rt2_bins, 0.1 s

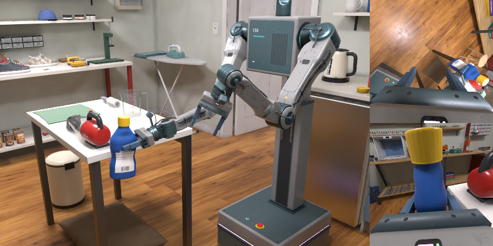R 880 -150 856, 96 -20 -18, -20 -98 1, 66. L 719 177 982, 27 -31 -91, 63 -66 41, 78. Camera 1520 1070 1389, -59 -74 -31, -78 63 -1

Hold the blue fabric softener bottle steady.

0 118 133 119 124 128 142 126 133 115 128 133 129 118 74
